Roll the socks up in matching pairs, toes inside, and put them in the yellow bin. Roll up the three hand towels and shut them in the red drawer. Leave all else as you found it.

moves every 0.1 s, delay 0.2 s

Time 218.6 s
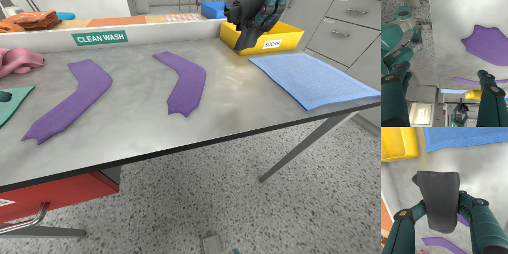C550 R537517345492594533523534409017t500478645i512513646m488513646e595425289 L426533277556582515475500597126t500575645i512426647m488426647e382430215 E485550

B540477499
B530482500
B518489500
hold
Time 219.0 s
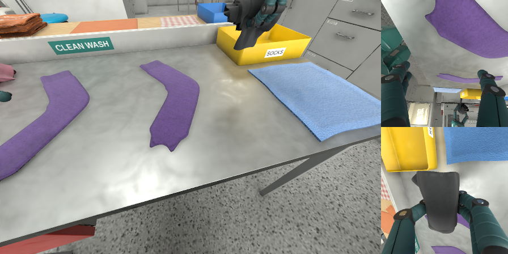C550 R537517345492594533523534409017t500478645i512513646m488513646e595425289 L426533276556582514475500597126t500575645i512426647m488426647e382430216 E485550

hold
hold
hold
hold
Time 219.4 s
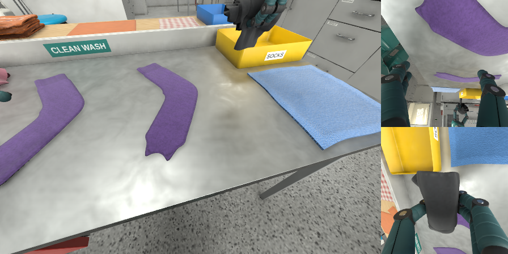C550 R537517345492594533523534409017t500478645i512513646m488513646e596425292 L426533277556582515475500597126t500575645i512426647m488426647e383430219 E485550

hold
hold
hold
hold
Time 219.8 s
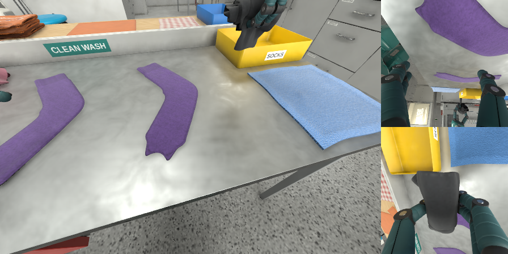C550 R537517345492594533523534409017t500478645i512513646m488513646e596425291 L426533277556582514475500597126t500575645i512426647m488426647e382430218 E485550

hold
hold
E488492
E465476
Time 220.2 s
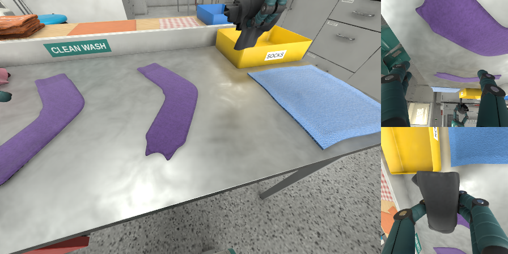C550 R537517345492594533523534409017t500478645i512513646m488513646e596425292 L426533277556582515475500597126t500575645i512426647m488426647e382430218 E485550

E442459
E434453
E448463
hold
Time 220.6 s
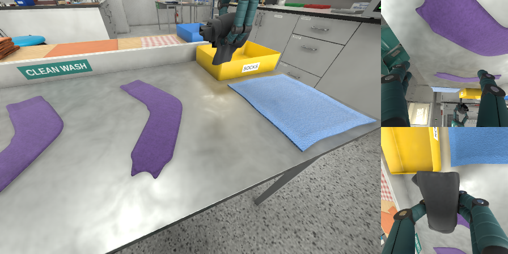C545 R523519347488594532533534412017t500478645i512513646m488513646e589427301 L421534267554582521464500593126t500575645i512426647m488426647e385432204 E478545

hold
hold
hold
hold
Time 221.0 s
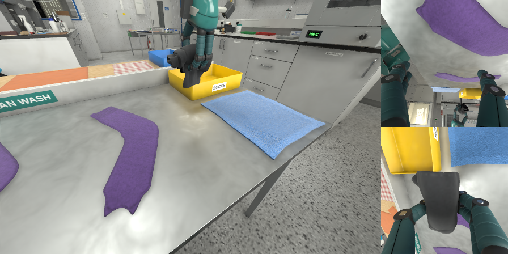C538 R502521348483594530548534419017t500478645i512513646m488513646e574430314 L415537251549582530448500585126t500575645i512426647m488426647e391434182 E468538

hold
R501497506501501500500
R502494514502503501500
R503492522502505502500
R504492527502507502500
R504492529503507501500
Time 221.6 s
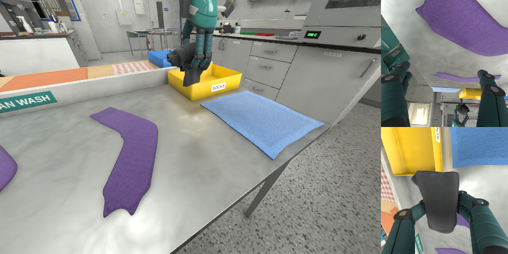C538 R502521350483594531548535419017t500478645i512513646m488513646e574430315 L415537250549582530448500585126t500575645i512426647m488426647e391434182 E468538

R503493530504507501500
R503494530504507502500
R503497530504506502500e494503502
R503498531504505502500e492504503
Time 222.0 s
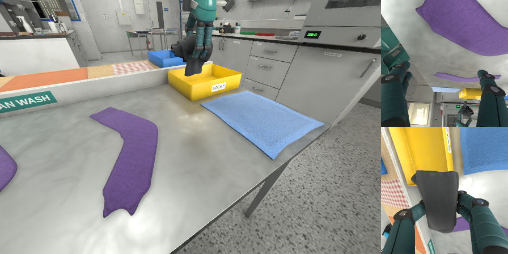C538 R503517364484592537538540416017t500478645i512513646m488513646e574431315 L415537250549582530448500585126t500575645i512426647m488426647e391434182 E468538

R504500532504503502500e493507504
R504502533504501501500
R504502534504501501500
R505504535504500502500
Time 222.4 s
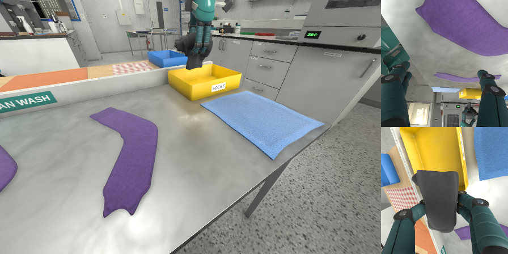C538 R504516376485589542531545416017t500478645i512513646m488513646e571433317 L415537250549582530448500585126t500575645i512426647m488426647e391435182 E468538

R504505535504500502500
R503506533504500501500
R502506530504500501500
R501508525504500502500
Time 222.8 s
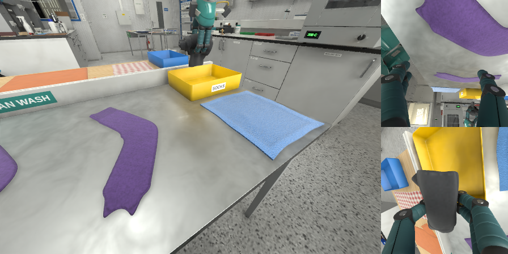C538 R506518393483586547529550419017t500478645i512512646m488512646e568440319 L415537250549582530448500585126t500575645i512426647m488426647e391435182 E468538

R499509521504500502500
R497513517
R496519514502500500500
R496527511e484521503
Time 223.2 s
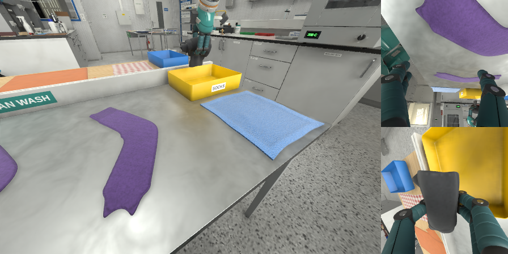C538 R507521405481583552528555421017t500478645i512512646m488512646e564448321 L415537250549582530448500585126t500575645i512426647m488426647e391434182 E468538

R497531509501500501500e485523502
R498528507e489521501
R499521504
R499514501
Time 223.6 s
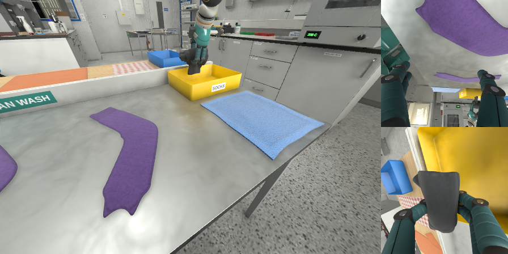C538 R505532410481583553528556422017t500478645i512512646m488512646e557457322 L415537250549582530448500585126t500575645i512426647m488426647e391435182 E468538

R499508500
R500508499499501500500
R501511498498501499500
R501512498498500499500
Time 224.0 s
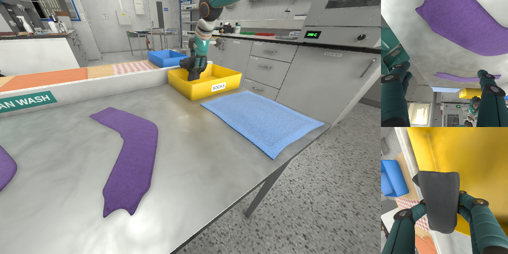C538 R504538411480582553528557423017t500478645i512512646m488512646e555462323 L415537250549582530448500585126t500575645i512426647m488426647e391434182 E468538

R501511498498500499500
R502510497498500499500
R502510496498500499500
R501510496498500500500
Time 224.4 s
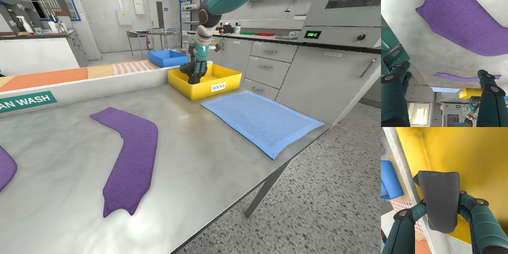C538 R505543410482584551528554421017t500478645i512512646m488512646e553466322 L415537250549582530448500585126t500575645i512426647m488426647e391434182 E468538

R501510496498500500500
R502510495498500499500
R503510494498500499500
R503509493498500499500
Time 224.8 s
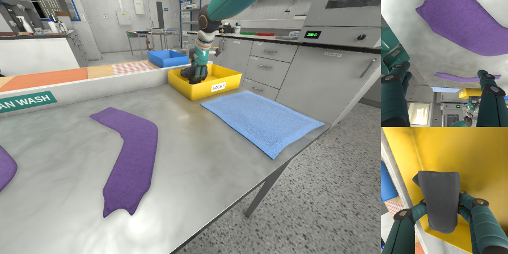C538 R505547409482586549529552419017t500478645i512512646m488512646e553469322 L415537250549582530448500585126t500575645i512426647m488426647e391434182 E468538

R503508493498500499500
R503506494498500499500
R502505496
R501503497499500500500
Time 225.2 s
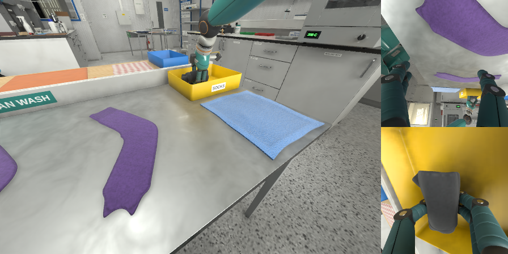C538 R507551406484587546530549418017t500478645i512512646m488512646e554470322 L415537250549582530448500585126t500575645i512426647m488426647e391434182 E468538

R500501499
hold
hold
R499500503i500496499m500495499
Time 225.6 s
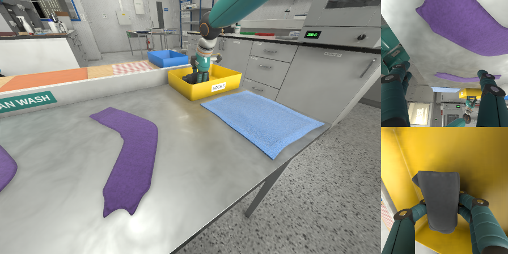C538 R507553404484588544530547417017t500478645i512512646m488512646e555470322 L415537250549582530448500585126t500575645i512426647m488426647e391434182 E468538

R499499505499500500500t500500499i500505501m500504501
R499500504498500500500t500485501i500522502m500521502
Rt500475501i500531501m500531501
R499500501499500499500t500475500i500531499m500531499
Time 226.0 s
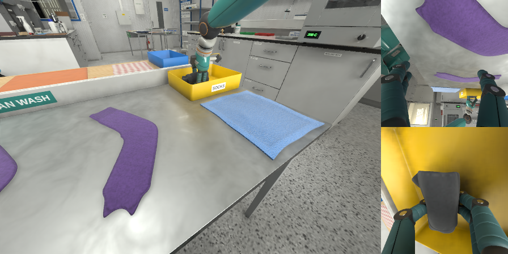C538 R507553405484589544530546417018t500478645i512514646m488513646e553472322 L415537250549582530448500585126t500575645i512426647m488426647e391434182 E468538

R500499501499500499500t500484499i500519498m500520498
Rt500494499i500511498m500512498
R500501500499500500500i500507499m500508499
R500501500498500500500i500506500
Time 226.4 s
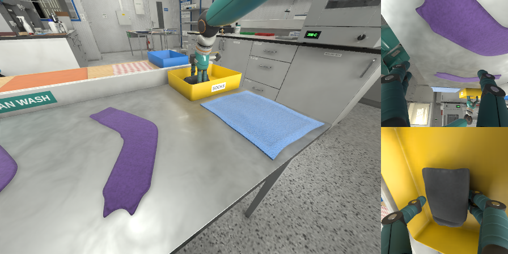C538 R507552406485590542530545416073t500453646i512543647m488543647e551473322 L415537250549582530448500585126t500575645i512426647m488426647e391434182 E468538

R500501500i500505500m500506500
R500501500499500499500
R500501500499500499500
R500500500499500499500
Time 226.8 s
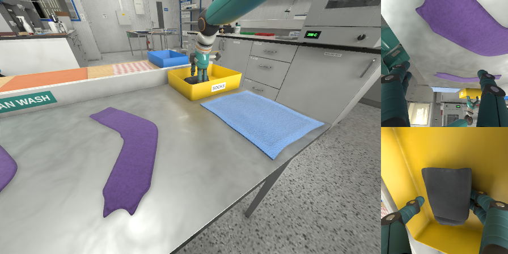C538 R507552406485590540530543415079t500452645i512548646m488548646e550474322 L415537250549582530448500585126t500575645i512426647m488426647e391434182 E468538

R500500500499500500500i500501501m500502501
R500499500499500500500m500501501
R500499500499500499500i500498501m500500501
R500499500499500499500i500497500m500499500
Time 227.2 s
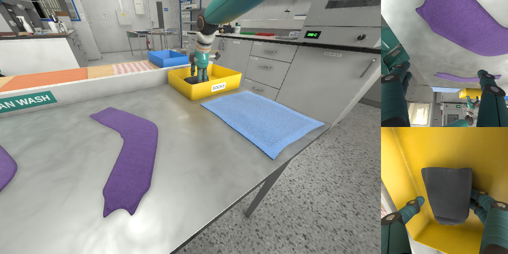C538 R507552406486591539531541414081t500452645i512550646m488550646e548475321 L415537250549582530448500585126t500575645i512426647m488426647e391434182 E468538

R500499500499500500500m500497500
R500499499499500500500i500498500
R501499499499500500500
R501499499499500500500
